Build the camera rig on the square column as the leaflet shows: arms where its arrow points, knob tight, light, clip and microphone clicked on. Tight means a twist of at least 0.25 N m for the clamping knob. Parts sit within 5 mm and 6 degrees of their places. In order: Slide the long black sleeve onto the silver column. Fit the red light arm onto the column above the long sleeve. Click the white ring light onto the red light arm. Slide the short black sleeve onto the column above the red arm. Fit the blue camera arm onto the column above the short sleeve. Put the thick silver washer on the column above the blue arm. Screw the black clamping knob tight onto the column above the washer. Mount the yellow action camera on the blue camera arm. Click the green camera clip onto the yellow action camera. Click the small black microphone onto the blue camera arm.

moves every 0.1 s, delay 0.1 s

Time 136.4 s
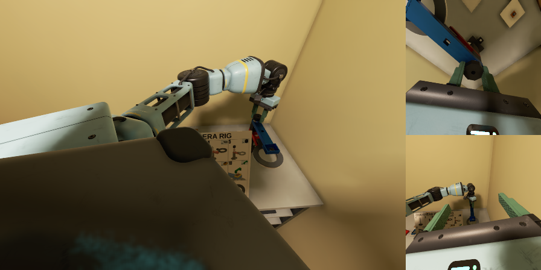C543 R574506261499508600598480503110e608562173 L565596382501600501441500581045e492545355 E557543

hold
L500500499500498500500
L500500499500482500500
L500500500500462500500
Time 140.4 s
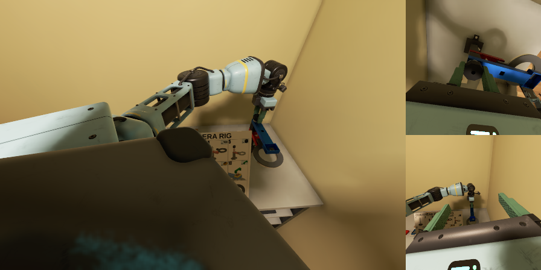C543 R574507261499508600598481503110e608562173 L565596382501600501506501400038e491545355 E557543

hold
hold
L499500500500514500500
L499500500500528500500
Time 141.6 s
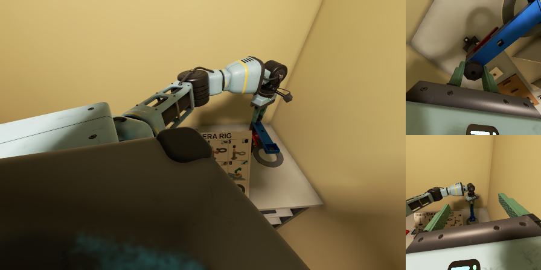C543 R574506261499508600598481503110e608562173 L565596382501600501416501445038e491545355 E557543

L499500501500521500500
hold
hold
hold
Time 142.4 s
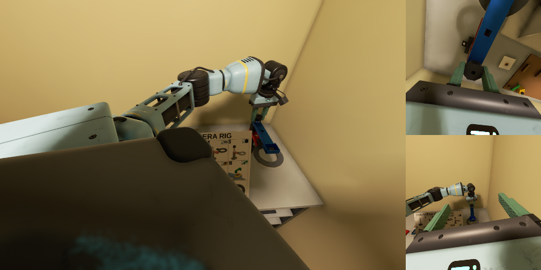C543 R574506261499508600598480503110e608562173 L565596382501600501401501488038e492545355 E557543

L499500501500526500500
L500500501500525501500
L500500501500516500500
L500500501500507500500
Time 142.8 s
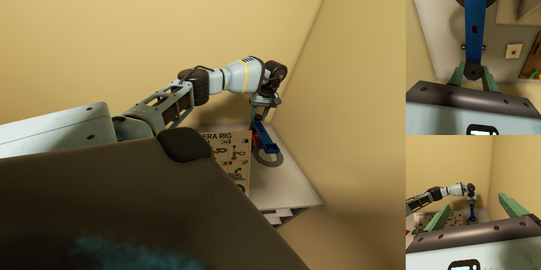C543 R574507261499508600598480503110e608562173 L565596382501600501401501515037e492544355 E557543

hold
hold
L500500500500500500500
hold
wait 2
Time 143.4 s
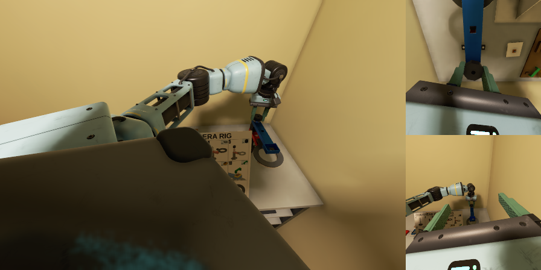C543 R574507261499508600598480503110e608562173 L565596382501600501401501517037e492544355 E557543

L500500500500500500517
hold
hold
hold
hold
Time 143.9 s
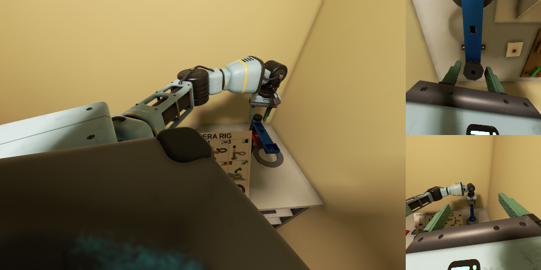C543 R574507261499508600598480503110e608562173 L565596382501600501401501517054e492544355 E557543

hold
L500492500501502499500
L499482501503502497500
L496473502506497495500
L492471503507491494489
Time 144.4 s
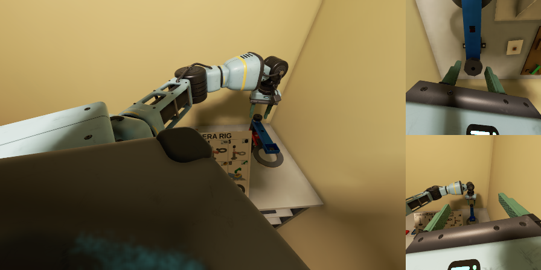C543 R574506261499508600598480503110e608562173 L564591382504600504402503518054e490543356 E557543

L483483505506481496500
L476500508503472499500
L473510509502469500500
L472510510502468500500
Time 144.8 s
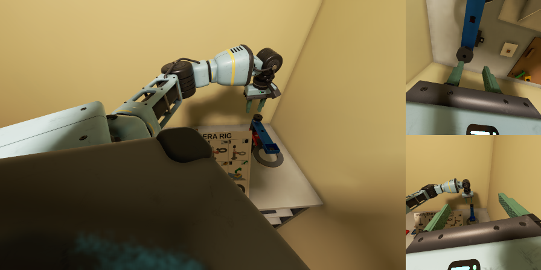C543 R574507261499508600598481503110e608562173 L557586385505599513401507487043e480540359 E557543

L472509509503468499500
L472509509504467499500
L472509508504468499500
L472510509504468498500
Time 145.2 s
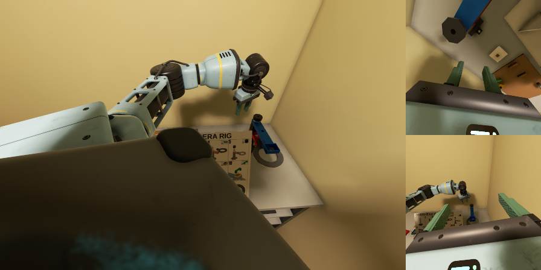C543 R574506261499508600598480503110e608562173 L545590389499598519419510443043e471542361 E557543

L472510509505468498500
L472509509505469497500
L473509509506469496500
L473509509506469496500e481500500
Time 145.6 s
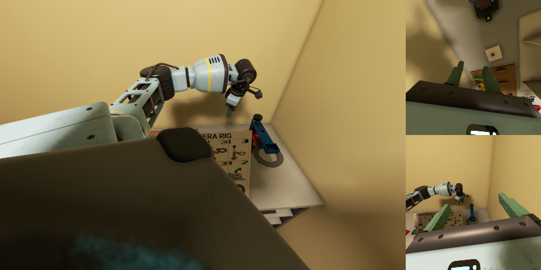C543 R574506261499508600598480503110e608562173 L531595393493597525459520411043e459545362 E557543

L472509509507469496500
L473508509508469496500
L472510509508469495500
L473509509508469494500
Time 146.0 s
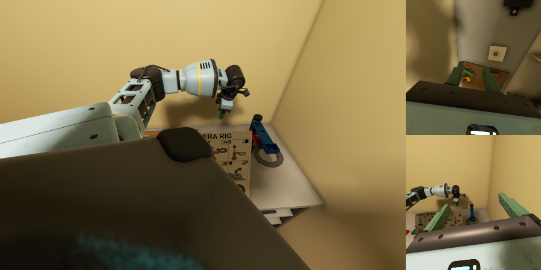C543 R574507261499508600598480503110e608562173 L521599397487595530499530405043e453545362 E557543

L473509509508470494500
L472508509509470494500
L471509509510470494500
L473509508511471493500
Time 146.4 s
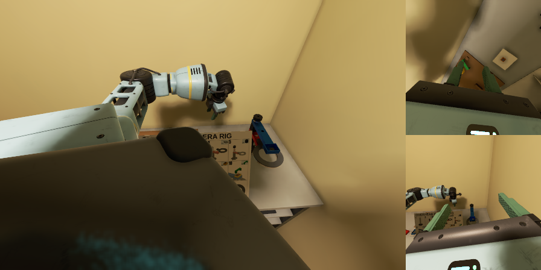C543 R574507261499508600598480503110e608562173 L507603401480591535549540422043e443547360 E557543

L473509508511471492500
L472508509511470492500
L472509509511471492500
L473509509512472491500
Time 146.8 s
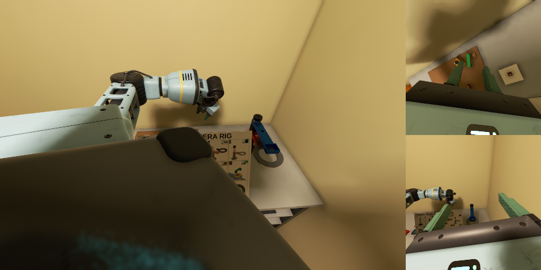C543 R574507261499508600598480503110e608562173 L496606404475588540577543453043e437548359 E557543

L472509509513472491500
L472508509513472490500
L473508508513472490500
L473510508514473490500
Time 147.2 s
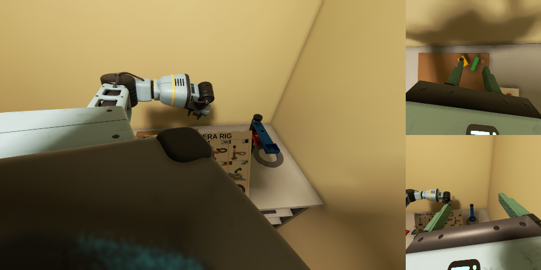C543 R574507261499508600598480503110e608562173 L484610408470584545594535497043e430549357 E557543

L473515509515473490500
L473519509515474489500
L473526508514475489500
L475529507513478489500
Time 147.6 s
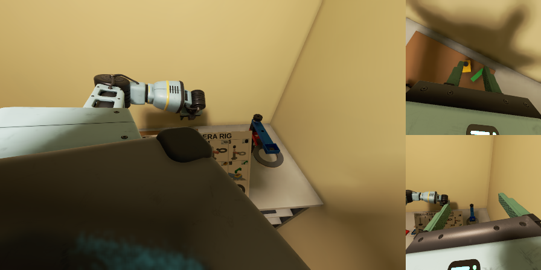C543 R574507261499508600598480503110e608562173 L473618412465579549590515540043e425549355 E557543

L482525506511483492500
L488517504507489495500
L495509501503495497500
hold
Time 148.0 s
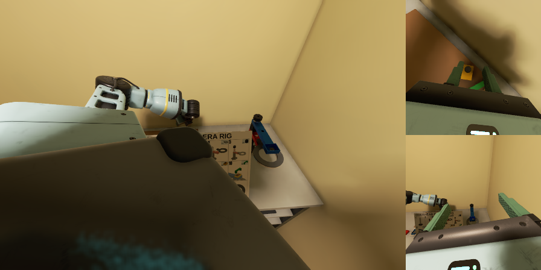C543 R574507261499508600598480503110e608562173 L466627414462577552580499560043e425550354 E557543

hold
hold
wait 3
L499506498500499500500
L499514495
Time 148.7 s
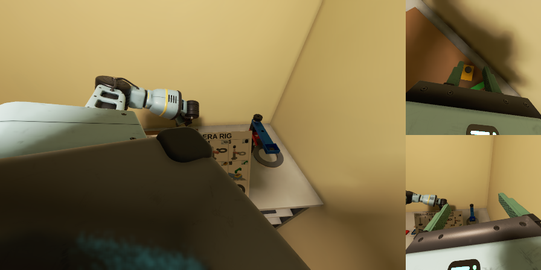C543 R574507261499508600598480503110e608562173 L465628414462577552580499560043e424550354 E557543

L499524494500498501500
L499529495
L499528497500499500500e511505504
L499521499e509504503
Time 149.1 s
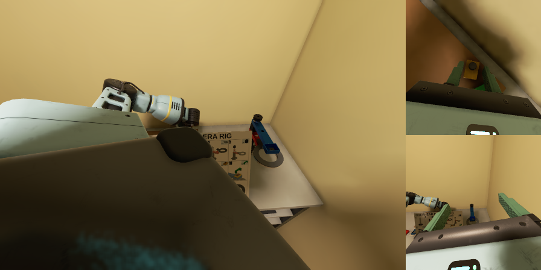C543 R574507261499508600598480503110e608562173 L465638412460576551578500562043e427553355 E557543

L500513500
L500509499
hold
hold
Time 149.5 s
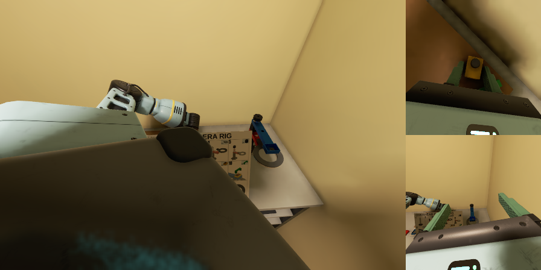C543 R574507261499508600598480503110e608562173 L465644412460576551578499562043e431555356 E557543

L500500500500500500460
L500500500500500500460
L500500500500500500463
hold
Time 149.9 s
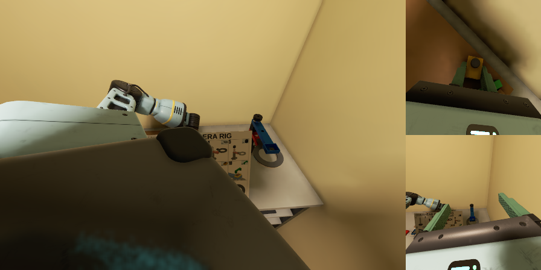C543 R574507261499508600598480503110e608562173 L465644412460576551578499562031e431555356 E557543

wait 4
L500491500
L499482500499501501500
L493479496493506506500
L487482492487512512500
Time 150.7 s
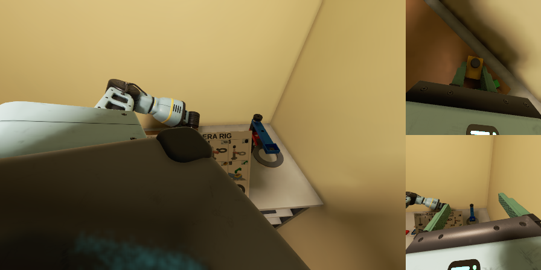C543 R574507261499508600598480503110e608562173 L464639412460577550579501561031e428553355 E557543

L481489490482516515500
L479497488479518517500
L478501487478518517500
L478501487477519516500
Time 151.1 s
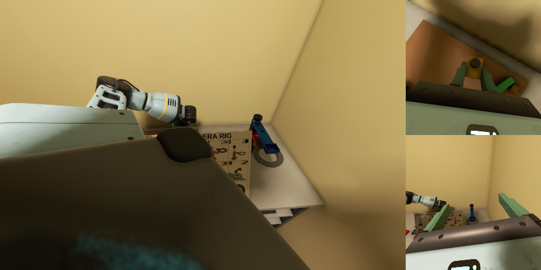C543 R574507261499508600598480503110e608562173 L457635408454579541587530540031e424551354 E557543

L478500487476519515500
L478500487475519514500
L478500488475519513500
L478500488475519512500
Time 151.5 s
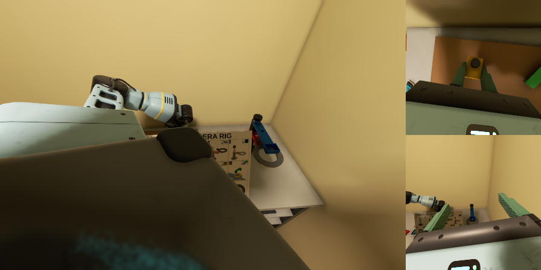C543 R574507261499508600598480503110e608562173 L448635402445579527582557500031e422550353 E557543

L479500487474519511500
L479500487473519510500
L479500487473518509500
L478499487473518509500
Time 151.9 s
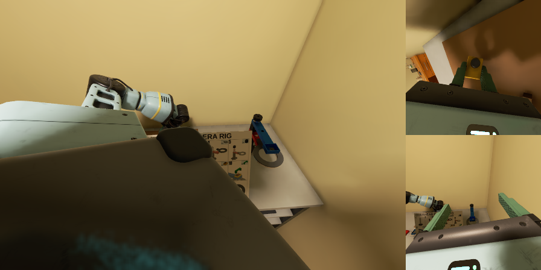C543 R574507261499508600598480503110e608562173 L438636397438577514566561455031e420549352 E557543

L478499488473518508500
L478499488472518506500
L479499487471517505500
L480499487472516505500
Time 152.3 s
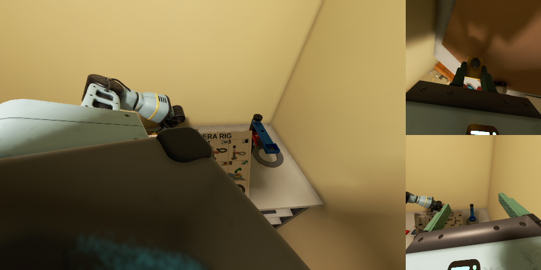C543 R574507261499508600598480503110e608562173 L429635391431572501542541419031e419549351 E557543

L481500489474514504500
L484502491477512503500
L490509494484508502500
L495515497493504501500
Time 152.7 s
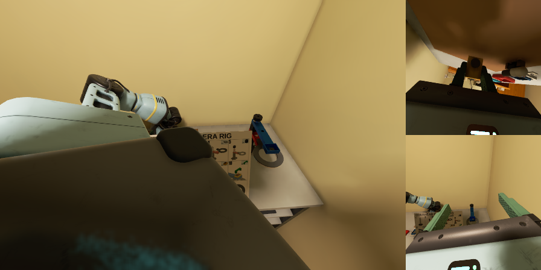C543 R574507261499508600598480503110e608562173 L420636386425565488519505402031e419550352 E557543

L499514499498502500500
L500509500
L500504500
hold
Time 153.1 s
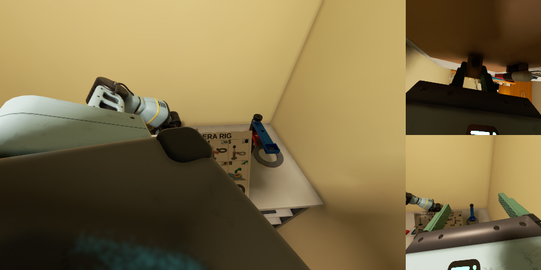C543 R574507261499508600598480503110e608562173 L419641385425565488517501401031e421552353 E557543

hold
hold
L500500500500500500517
hold
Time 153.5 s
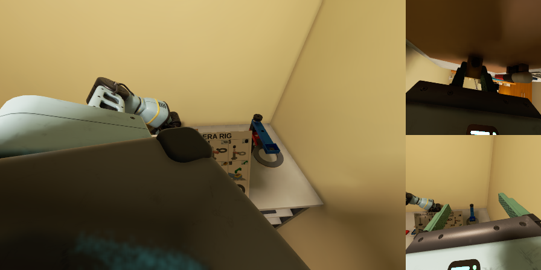C543 R574507261499508600598480503110e608562173 L419641385425565488517501401039e421552353 E557543

hold
hold
L500500500500500498500
L500500500501500494500
L499500500502500487500
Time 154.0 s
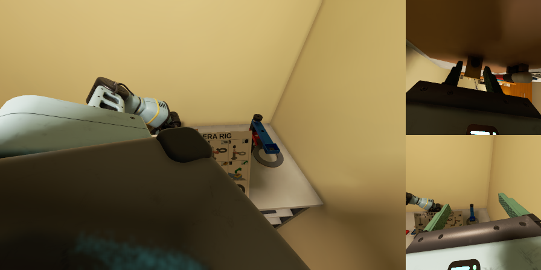C543 R574507261499508600598481503110e608562173 L419641385426566488517501401048e419551352 E557543

L499499500504500478500
L499499500505499472500
L500498500505500470500
L501497500505500469500
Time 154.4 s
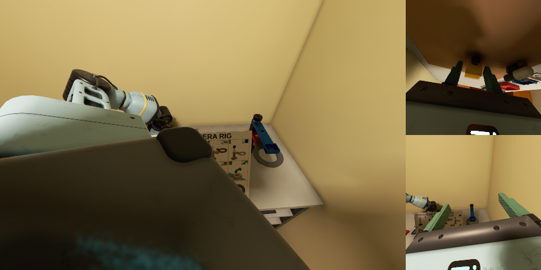C543 R574507261499508600598480503110e608562173 L419641386447585491517501402048e410543346 E557543

L500496500505500468500e467482468
L500496500506500469500e469490467
L501496499506500468500e472498468
L501498500505500468500e474509468
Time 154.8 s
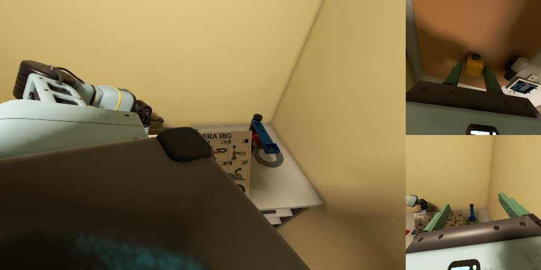C543 R574507261499508600598480503110e608562173 L419640386490600499517501401048e396535333 E557543

L500501501505500468500
L501503500505500469500
L501504500506500469500e483547469
L501504500506500469500e490556472
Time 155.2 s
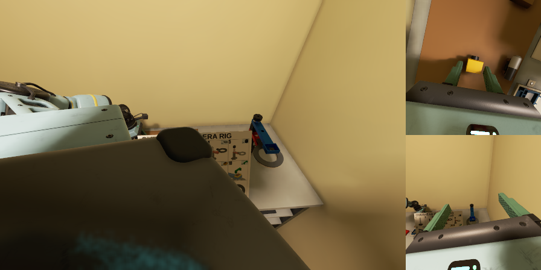C543 R574507261499508600598480503110e608562173 L419639386541591508518500402048e384549317 E557543

L501503500506501468500e499560479
L502502500506501469500
L501501500505500470500
L500501500504500476500
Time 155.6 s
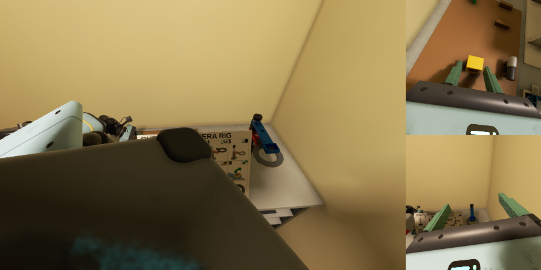C543 R573506261499508600598480503110e608562173 L419640385577562514517500402048e386572310 E557543

L500500501503500484500
L500500500502500491500
hold
hold
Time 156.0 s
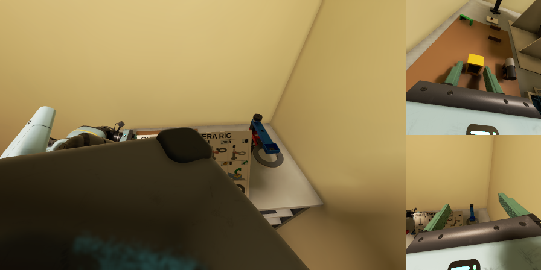C543 R573506261499508600598480503110e608562173 L418640385589543516517500402048e390579312 E557543

L500500500500500500500
hold
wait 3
L499500501500501500500
L499500501500502500500
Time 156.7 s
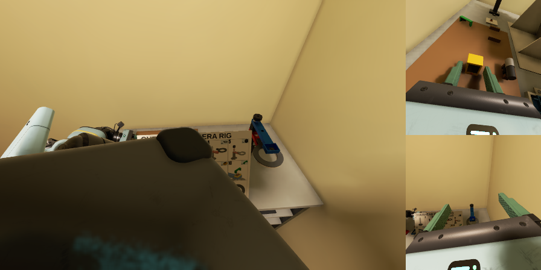C543 R573506261499508600598480503110e608562173 L418640385589543516517500402048e391580312 E557543

hold
hold
hold
L499500500500500500460
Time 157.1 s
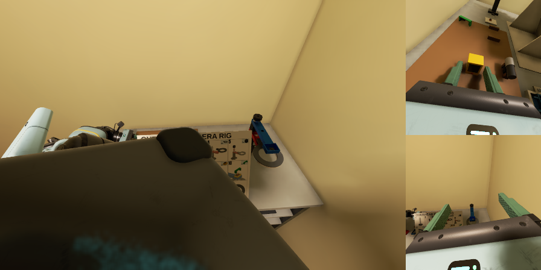C543 R573506261499508600598480503110e608562173 L418640385589543514516500401048e391580313 E557543

L499500500500500500460
L500500500500500500461
hold
hold
hold
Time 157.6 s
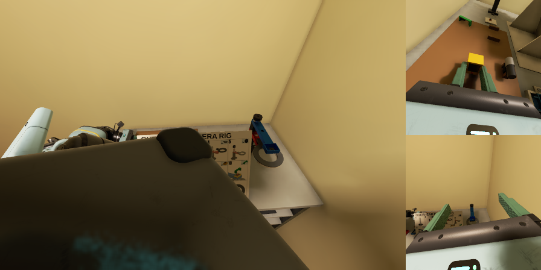C543 R573506261499508600598480503110e608562173 L418640385589543514516500401030e391580313 E557543

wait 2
L500491500
L502481500501501500500
L511471499505503502500
L522466498510506504500
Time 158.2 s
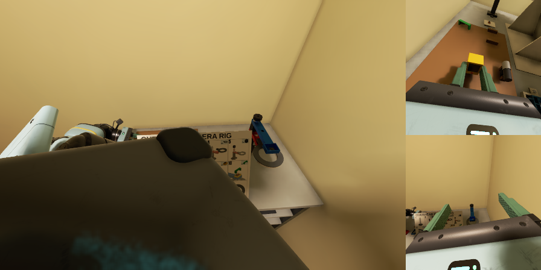C543 R573506261499508600598480503110e608562173 L419635385589543514515502401030e389577312 E557543

L538469496518510507500
L552474496524514509500
L558477495527516510500
L559478495527517510500e497493498
